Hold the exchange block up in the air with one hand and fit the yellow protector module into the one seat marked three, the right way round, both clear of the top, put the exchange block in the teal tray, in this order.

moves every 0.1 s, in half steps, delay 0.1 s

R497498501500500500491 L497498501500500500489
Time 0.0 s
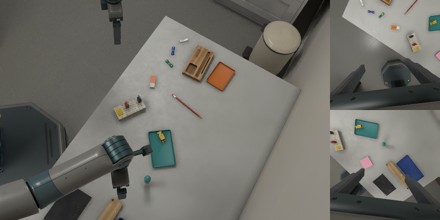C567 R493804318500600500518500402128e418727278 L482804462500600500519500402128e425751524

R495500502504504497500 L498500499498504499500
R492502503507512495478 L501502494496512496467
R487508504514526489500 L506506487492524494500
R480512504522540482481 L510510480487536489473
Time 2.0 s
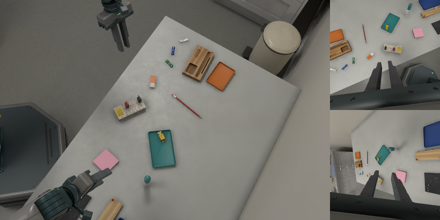C567 R481815321547573551444568454040e377763244 L492813445523591465427493432020e425771533

R567572518552496508500 L518514469495546466500
R582582523551486510500 L517512470496544464500
R588584530546484512500 L515512470496544464500
R581574543529488514500 L515512470496544462500
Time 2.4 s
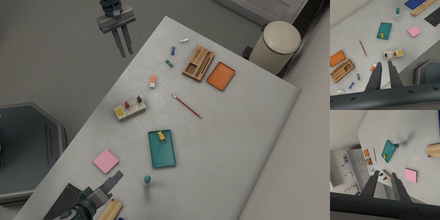C567 R492826323542557570440576474040e383778242 L495815439529585456412506453020e425778535

R575562560508492520500 L515510470497544461500e499542506
R566546578484498523500 L514512471498542459500e496538507
R562534587467504526500 L514512471499540457500
R562526591456508525500 L514512471499540457500
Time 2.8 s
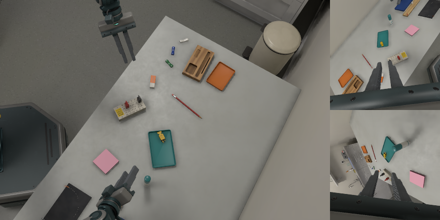C567 R504837333531558575433570474040e402800247 L498818434535577447407526476020e425784536

R562522591452510525500 L515510470499538457500
R562520591450510524500 L517510470502538456500
R560520590450510524500 L517510470503536454500
R557518591450510524500e657486641 L515510470504534453500
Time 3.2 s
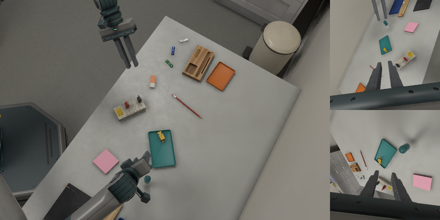C567 R514842348523579556423550461040e427810261 L501820429540569439412548496020e424791537

R555518590450510524500e648472652 L513510470502534452500
R555516590448510523500e638454663 L513510470502532452500
R554516589448510523500e625450674 L514510471504532451500
R554516589449510521500e614450689 L514510471504530451500
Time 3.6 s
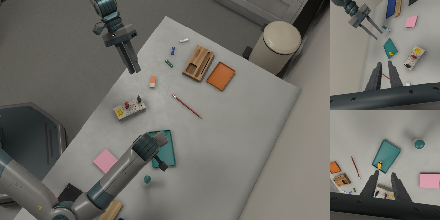C567 R524845362513594531415527455040e451807284 L504822424545558432429569513020e424798537

R551520586452508521500e597456696 L514508471505528449500
R542538572458506517500e567472670 L514508471505526449500
R530562555470506512500 L514510471506524447500
R516594530481504506500 L515510470506522447500
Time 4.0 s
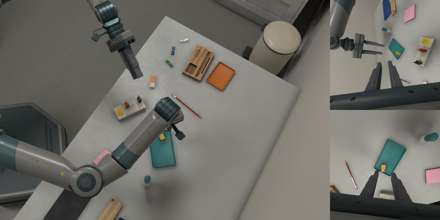C567 R533849375502600506411504455040e468800313 L507824419548547427454585525020e424805536

R507614513 L513510469506520447500
R501610503 L512506472506516456500
R498588499 L506506479505512467500
R496552498 L504500488504508479500
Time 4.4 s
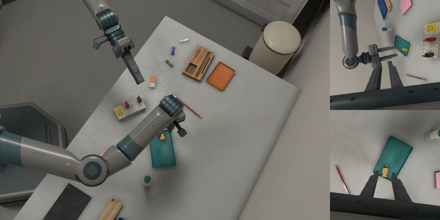C567 R535866378500600500410500456040e470805323 L509825415552536423482593532020e424811535

R496524498 L498500495501504489500
hold
hold
R497500501
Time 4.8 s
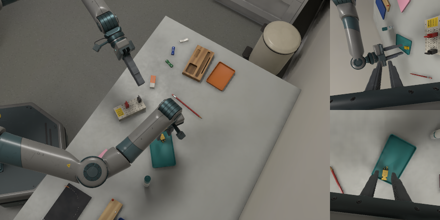C567 R534871378500600500410500456040e469809323 L509826414552534421489594533020e424813534

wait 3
R496496500 L496496500
hold
hold
L496496498
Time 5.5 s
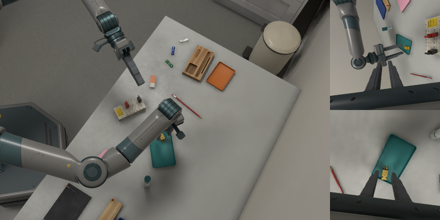C567 R534871378500600500410500456040e469809322 L509826414552534421489594533020e424813534

hold
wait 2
R498510499500500500496
R498522499500500500492
R498532499
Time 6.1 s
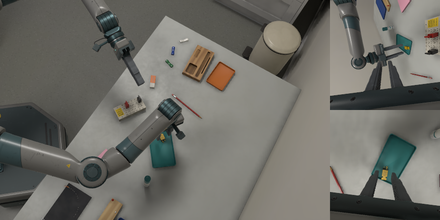C567 R534871378500600500410500456036e469809322 L509825414552534421489594533020e424813534

R498536499
R498532499
R498526499
hold
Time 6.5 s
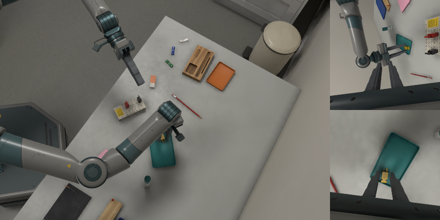C567 R534877378500600500410500456032e469812323 L509825414552534421489594533020e424813534

R497506501500500500497
R497500501500500500497
hold
hold
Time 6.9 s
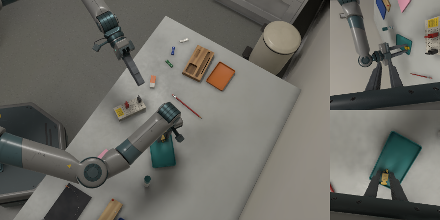C567 R534879378500600500410500456029e469814323 L509825414552534421489594533020e424813534

hold
hold
R498498499500500500471
hold
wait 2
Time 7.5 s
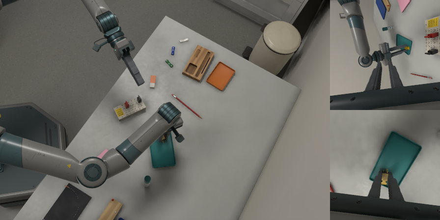C567 R534879378500600500410500456018e469814323 L509825414552534421489594533020e424813534

R497492501 L496500498
R497484501 L500500496
R497468501500496500500e504480504 L503502490
R496450503504488500500e505470498 L505504485
R496432509508474502500 L509506482
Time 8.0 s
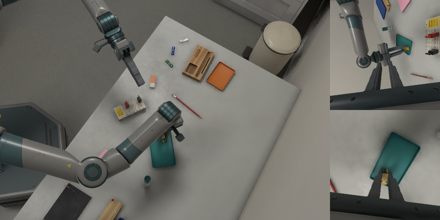C567 R534877378500600500411500455018e469813323 L510826413552534421489594533020e424813534

R493416519516456504500 L510506480
R490406529521440504500 L511506479
R488400537526430502500 L511506479
R487398543528424498500 L514508476
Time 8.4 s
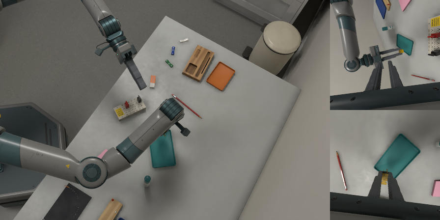C567 R534864381497600508425504434018e470807322 L512827409552534421489594533020e426814531

R487398545530424497500 L516510472
R487398547530424495500 L521514463
R486400547530426493500 L527518455
R488410541530434490500 L529518452
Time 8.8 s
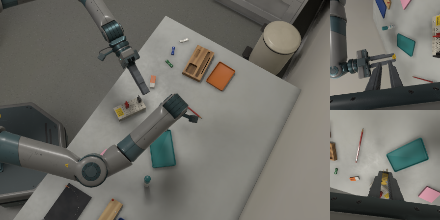C567 R532848388493597523459518411018e470801322 L515829405552534421489594533020e429815527

R488426532524446492500 L526516457
R491450522517464493500 L515510470
R494470513509480496500 L508506484
hold
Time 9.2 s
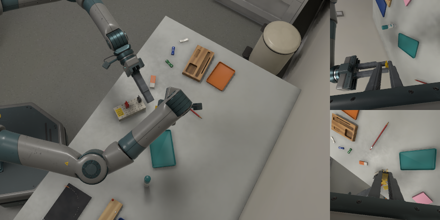C567 R531837393489594532487531406018e471797324 L519832398552534421489594533020e433817520

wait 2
R497498501
L498498499
L504500493
L509504487
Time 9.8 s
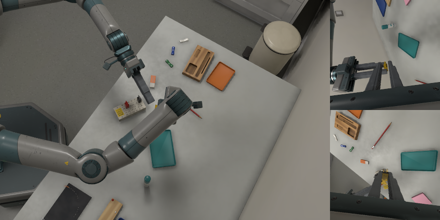C567 R531836394489594533489532406018e471797324 L520832398552534421489594533020e434817519

L513506478
L514508476
L513508478
L512506481
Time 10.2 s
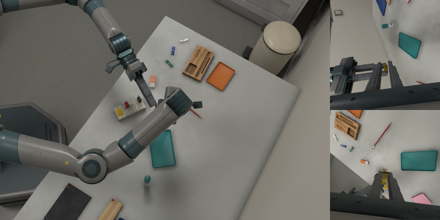C567 R531836394489594533489532406018e471797324 L522834394552534421489594533020e436817516

L507504486
hold
hold
hold
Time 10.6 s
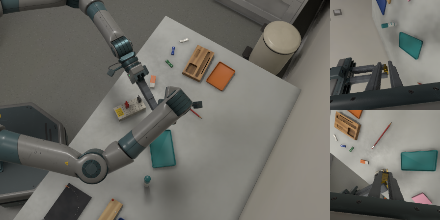C567 R531836394489594533489532406018e471797324 L524835392552534421489594533020e437818513

hold
L496496500500500500480
hold
hold
hold
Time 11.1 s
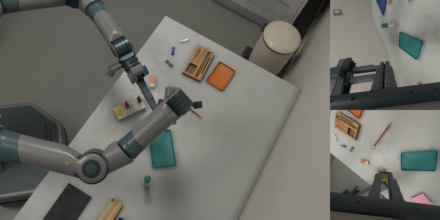C567 R531836394489594533489532406018e471797324 L524835392552534422489594533003e437818513

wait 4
L496496503
hold
hold
hold
R497498501500500500518
hold
hold
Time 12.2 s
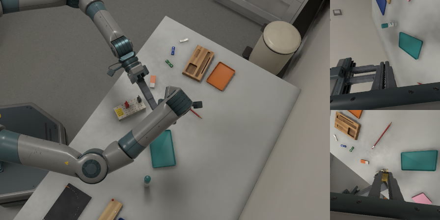C567 R531836394489594533489532406023e471797325 L524835392552534421489594533003e437818513

R497498501
R498494499 L491498500
R497486496 L482496500
R499478493 L467492508498500504500
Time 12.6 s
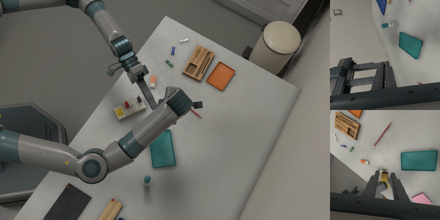C567 R531836394489594533489532406036e471797325 L524834392552534422489594533003e437818513

R500470491e502478505 L450486520496498512500
R499472493e502478505 L437480540493496528500
L428472563489494544500
R493494501500498496508 L430464581486492560500
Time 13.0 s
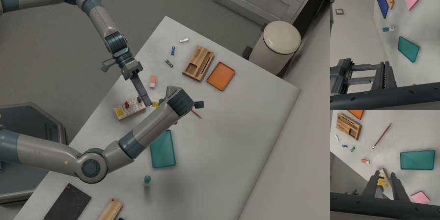C567 R531832392489594533489532406036e471794324 L516833396550536422480593530003e434818517

R482508509498494490500 L433454589484490568500
R462526521496486480523 L446442589486486573500
R440544535496476469500 L464422585487484576500
R420558547493468461521 L482408580490482578500e498414521
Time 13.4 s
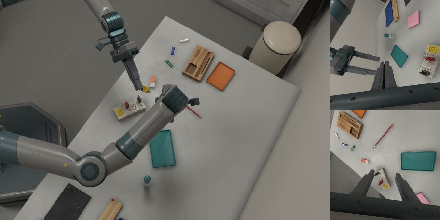C567 R528834394494595531495531405067e471795322 L507825411541546421445581520003e429811529

R409568553491462455500 L494398575490480578500e509410504
R402570556487460453500 L499398569493478577500e515408492
R401570555486460453500 L501408556495476576500e519412480
R405572555482460455500 L501440530499474573500
